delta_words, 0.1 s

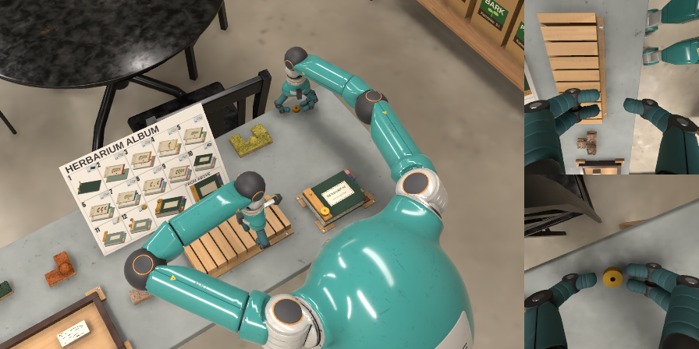R 63 1619 1335, 1 100 -2, 97 0 23, 36, tips 0 -27 129, 12 26 130, -12 26 130. L -62 1466 788, 1 100 0, 48 -1 -88, 30, tips 0 24 130, 12 -23 130, -12 -23 131. Base. Camera 1620, -2 83 56, 100 3 0

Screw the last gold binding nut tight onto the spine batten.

R right 0 tipaway 0 close 9t500505500i500496500m500495500 L right 0 open 1t500500500i500500500m500500500 B500500500
